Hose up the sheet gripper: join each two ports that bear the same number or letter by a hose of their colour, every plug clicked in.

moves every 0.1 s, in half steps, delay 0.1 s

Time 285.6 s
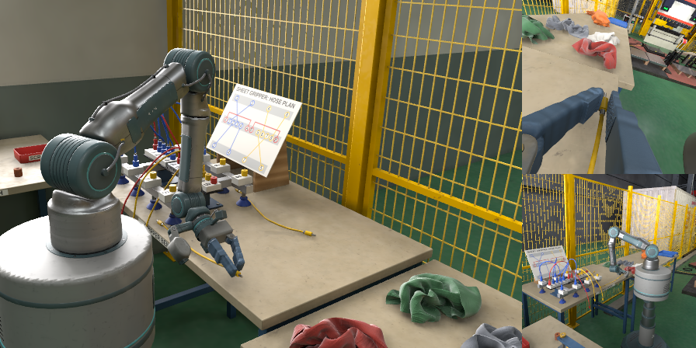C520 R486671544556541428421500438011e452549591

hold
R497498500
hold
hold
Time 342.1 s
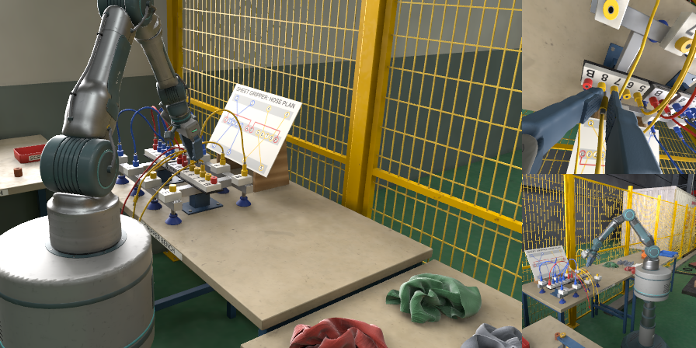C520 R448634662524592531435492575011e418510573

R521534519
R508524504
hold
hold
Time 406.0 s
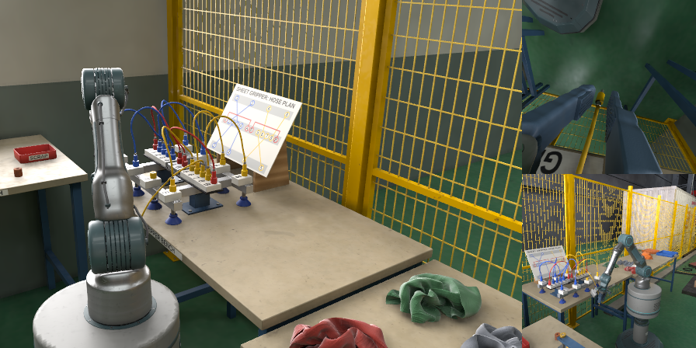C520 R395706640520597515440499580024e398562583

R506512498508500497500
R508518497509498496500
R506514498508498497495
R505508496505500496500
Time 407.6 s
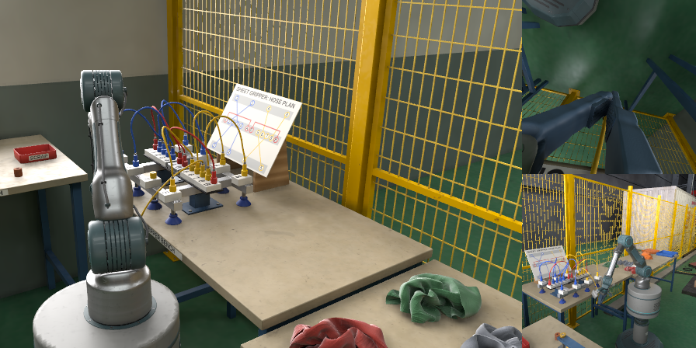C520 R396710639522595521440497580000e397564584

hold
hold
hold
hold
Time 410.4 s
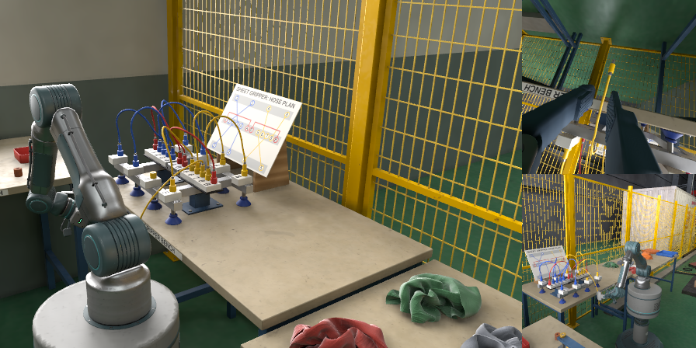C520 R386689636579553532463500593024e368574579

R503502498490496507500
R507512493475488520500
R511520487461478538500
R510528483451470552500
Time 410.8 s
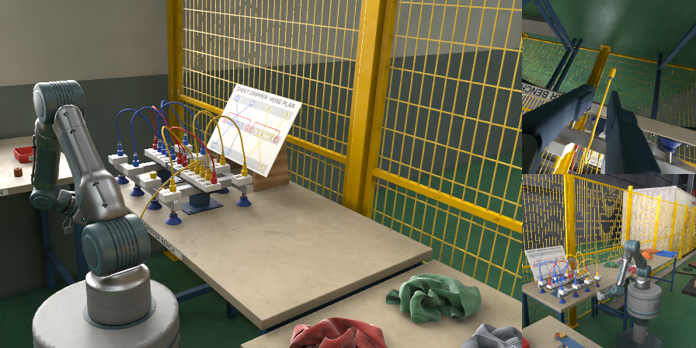C520 R387691636574560530459505591024e371571579

R509532486455464564500
R511538492467464573500
R516542506482472567500
R528550525495484548500
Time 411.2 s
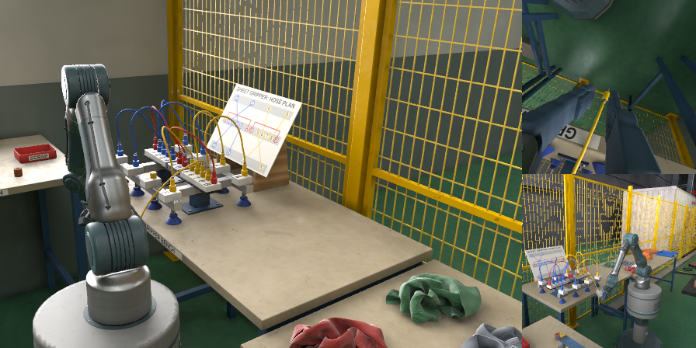C520 R389699633531593520434506575024e389559575

R532554534500494527500
R530546528
R519528516
R508510504
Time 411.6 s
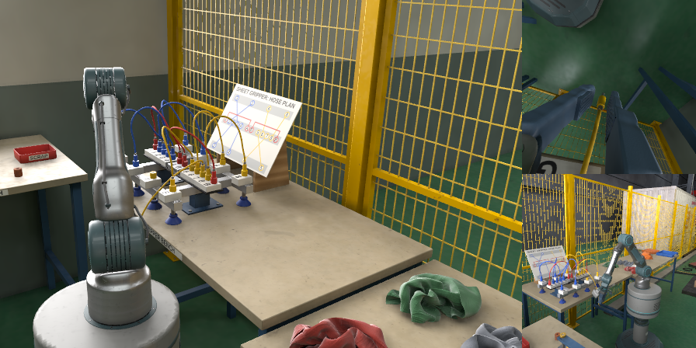C520 R394708639514597520430496572024e399562582

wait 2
R499498498
hold
R497498500
hold
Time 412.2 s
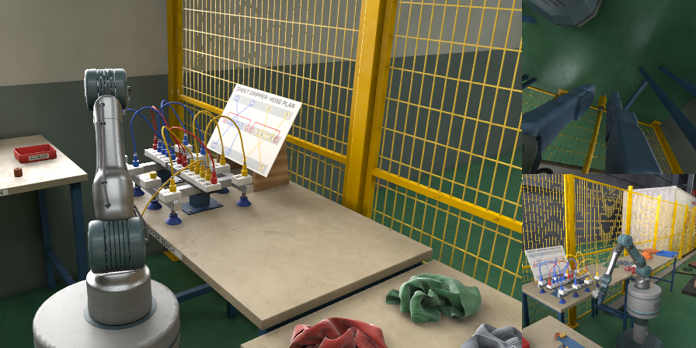C520 R395710640514597520431495572024e399563584

hold
hold
R503504500498500494500
R506510505497500490495
R507510503499498491500
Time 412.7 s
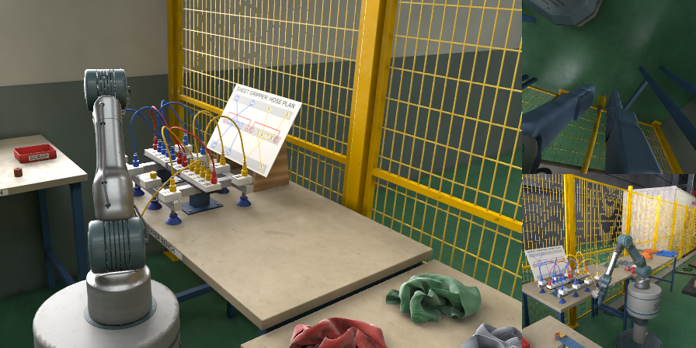C520 R395710640515597519430497572024e399564584

R505504496
R503498493502500499500
R500496497
hold
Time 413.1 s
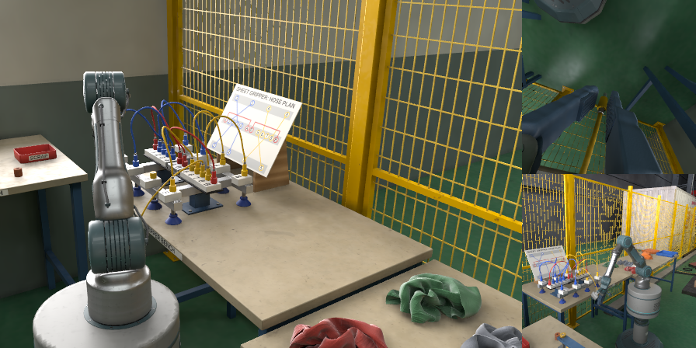C520 R396711641519596519430500571019e398565586

R499498498500500500481
hold
hold
hold
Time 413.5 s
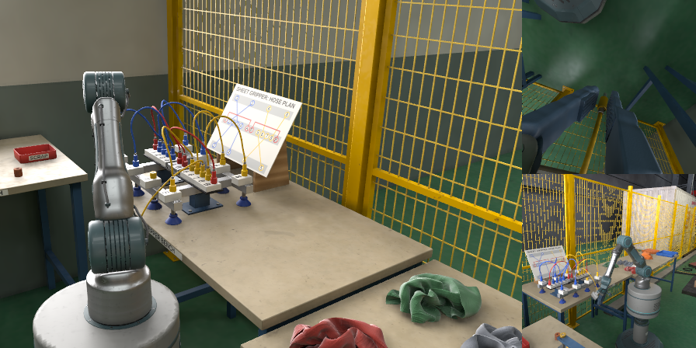C520 R396711641519596519430500571013e398565586

hold
hold
R477486482
R458468469
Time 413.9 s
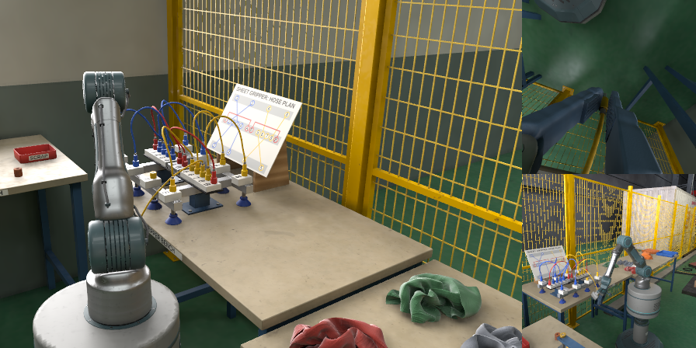C520 R396711641519596519430500571012e398565586

R451428473503508500500
R463396492502516503500
R472374513500516507500
R480370527501508509500
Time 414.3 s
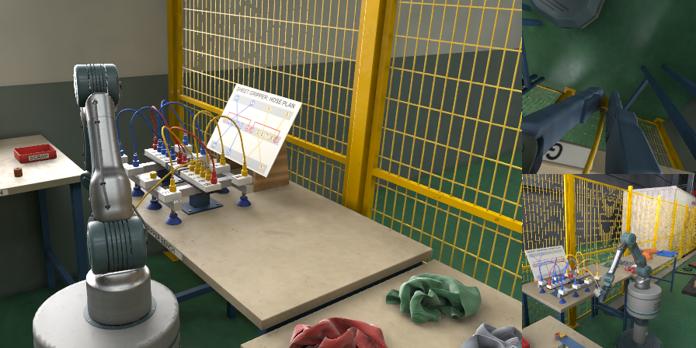C520 R388699637520596520434498575012e396558575

R492370537501496509500
R506370543502488506500
R520372545504484502500
R528374546505486496500
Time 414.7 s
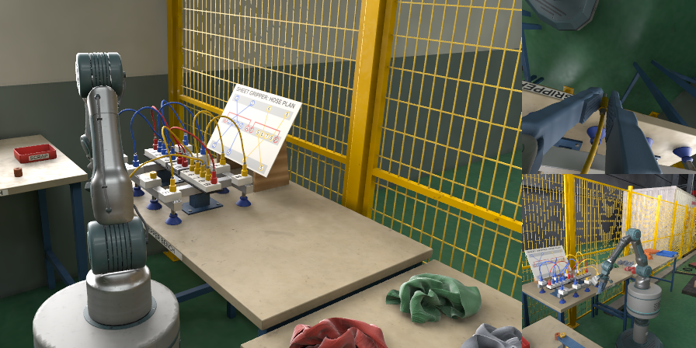C520 R386674644514597521434494575012e403550562

R539378548504494495500
R548382549504502495500
R562392552503508493500
R569408554503512490500
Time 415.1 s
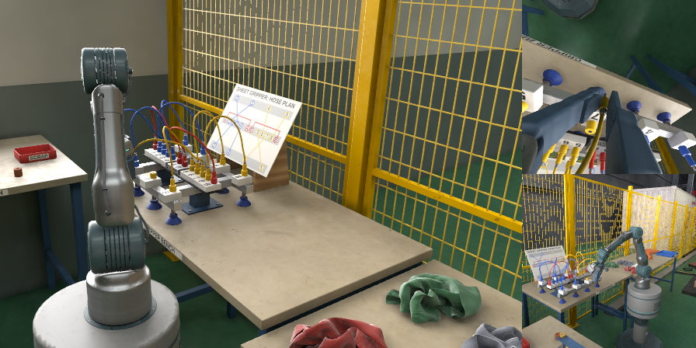C520 R393649654515596524430493571012e408546556

R566450551502512489500
R555494542503508490500
R537522528
R519526513
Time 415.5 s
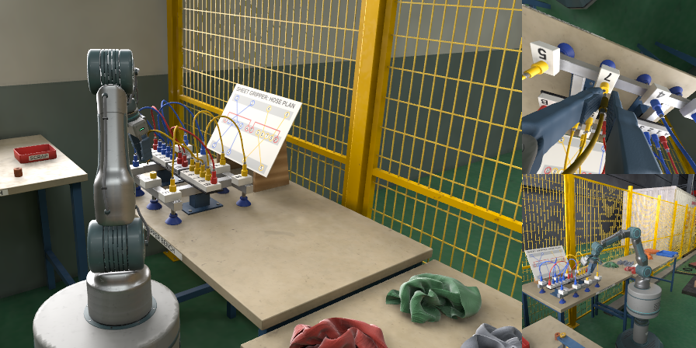C520 R405638664522595524434496575012e410548560

R507518503
hold
hold
hold
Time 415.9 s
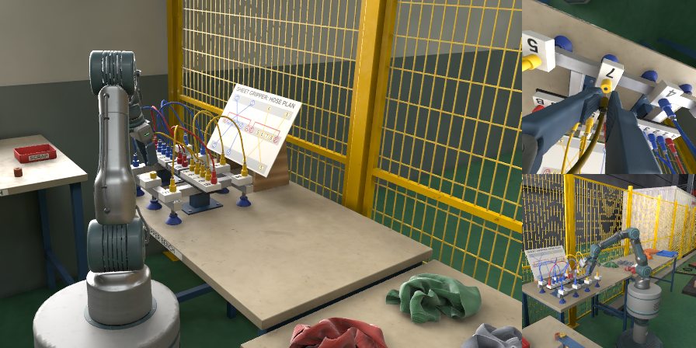C520 R408643666523594524434496575012e410549563

hold
R498504497
R496510495
R496514495
R498512497
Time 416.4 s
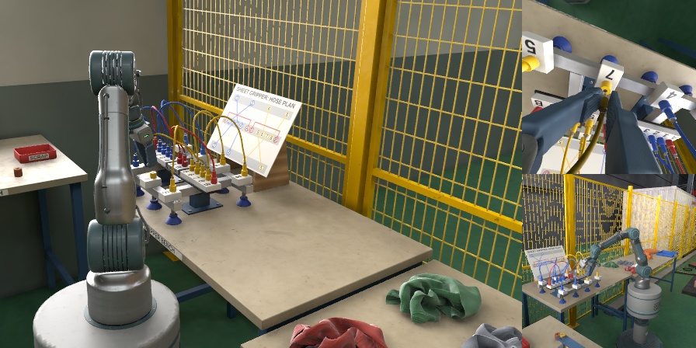C520 R408644666523594524434496575012e410549563

R498510497
R499508498
R499508498
R499510498
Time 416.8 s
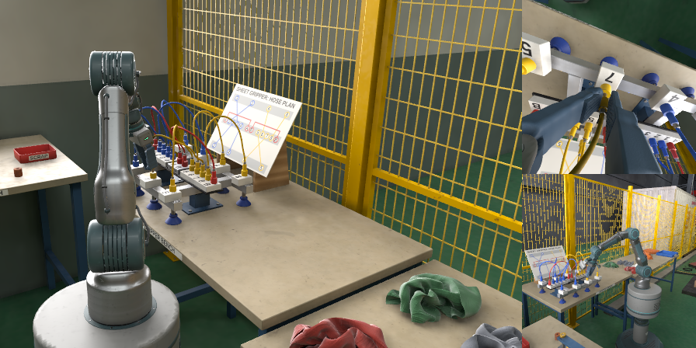C520 R408646666523594525434496575012e410549564

hold
hold
hold
R498510497
R498516497
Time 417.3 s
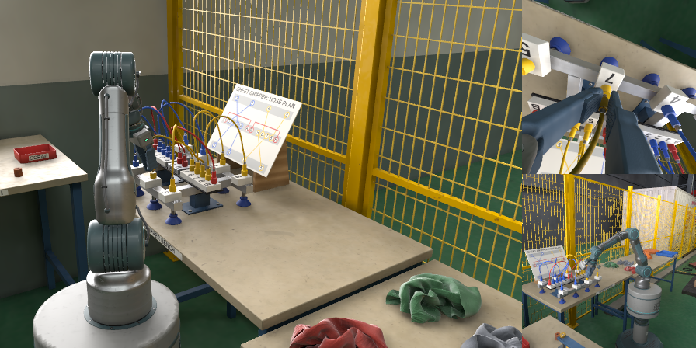C520 R408647666523594524435497576012e410549564

R497520500
R497520500
R497526500
R497530500
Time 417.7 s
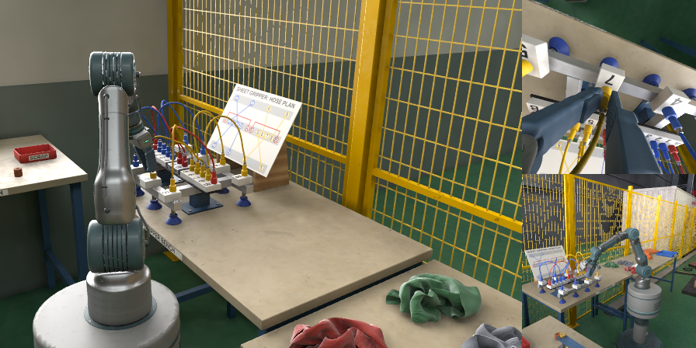C520 R408648666524594525435497576012e410550565

hold
hold
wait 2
R498512497
R498504497
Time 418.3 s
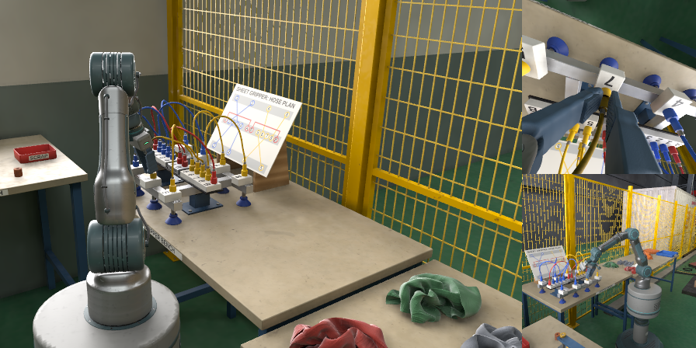C520 R408649666524594525434496575012e409550565

R498496497
R498492497
R498490497
hold
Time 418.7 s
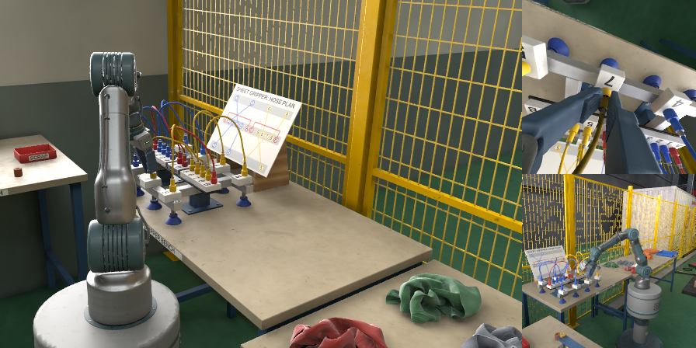C520 R408649666523594524435497576012e410550565

hold
R496490498502500499510
R496490498502500499508
hold
hold
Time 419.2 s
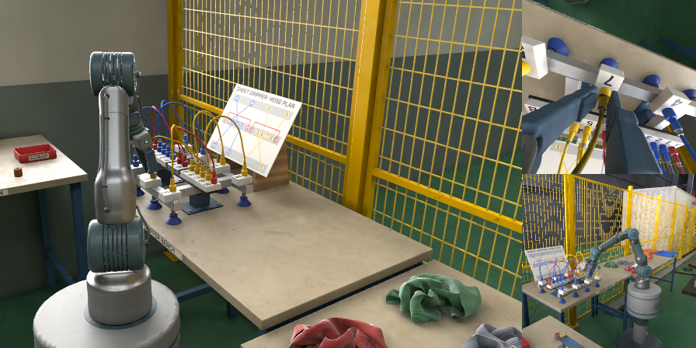C520 R407649666523594524435496576020e410550565

hold
R498498501
R489486495500500500520
R476464480
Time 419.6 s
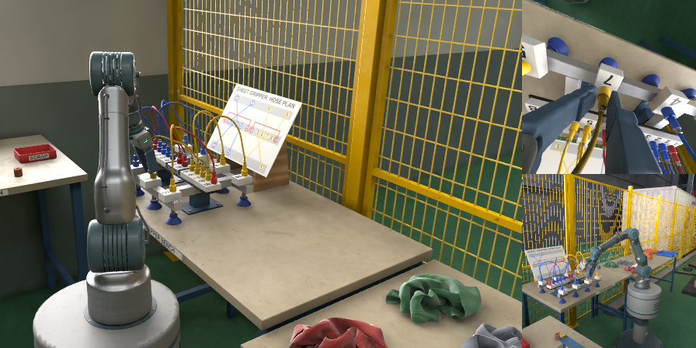C520 R407648666523594524435496576020e410550565

R458434479502500496500
R441408493505498489500
R430394523508498480500
R429392551510502473500
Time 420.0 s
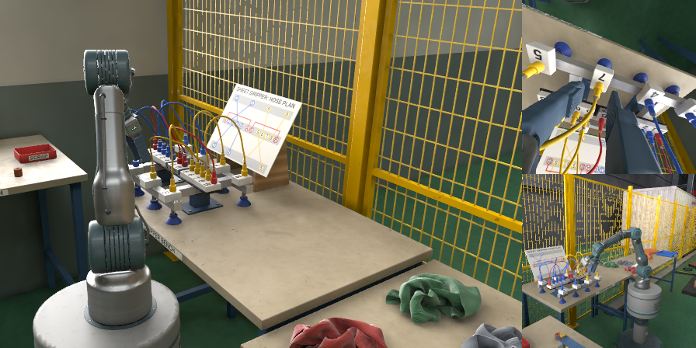C520 R398634665527592527434498575040e408548560

R434400569516506471500
R442408576520510473500
R453422565521510478500
R463440551519510482500
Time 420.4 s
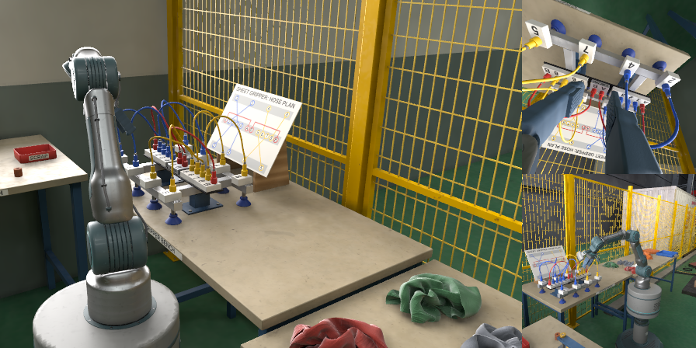C520 R385615678545583534437502578040e398553568

R479462532513506488500
R491482514
hold
hold
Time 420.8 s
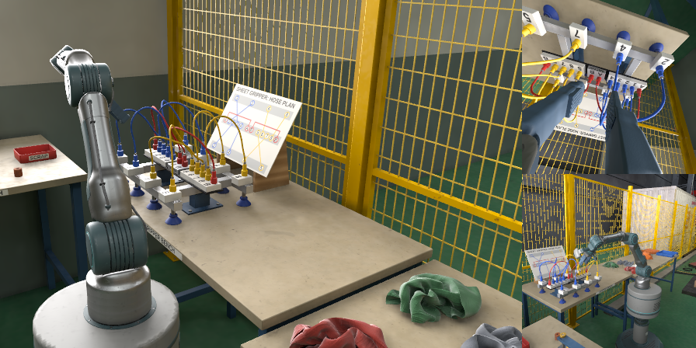C520 R381609684551577538440500580040e392559574

hold
hold
hold
hold
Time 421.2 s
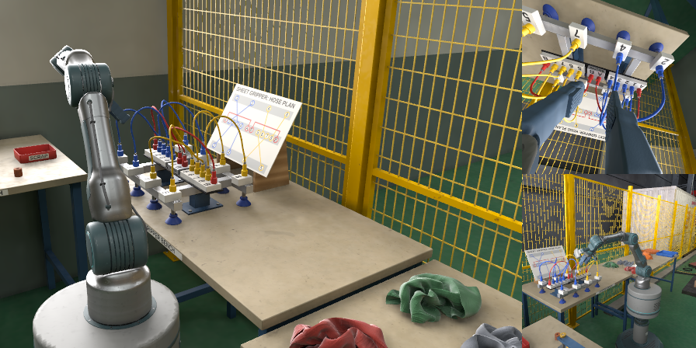C520 R381609684551577539440500580040e391559574

hold
hold
hold
hold
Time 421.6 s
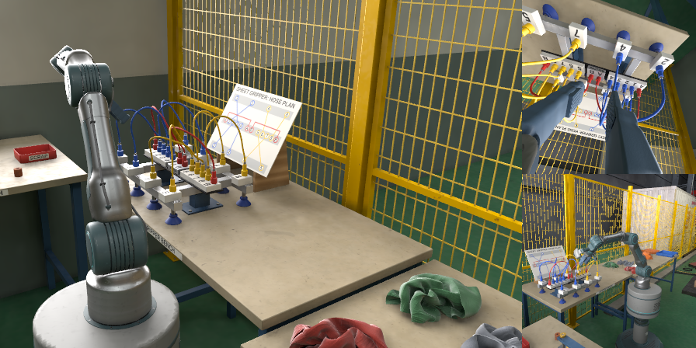C520 R381609684551577539440500580040e391559574

done
